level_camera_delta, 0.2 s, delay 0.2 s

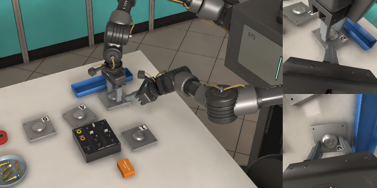R -99 1199 1426, -1 100 0, -55 0 83, 57. L -41 1201 1407, -76 60 27, 33 0 94, 0. Camera 1230, 0 64 77, 100 -1 0

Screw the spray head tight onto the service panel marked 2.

R497500499500394499500 L499510499499500498501
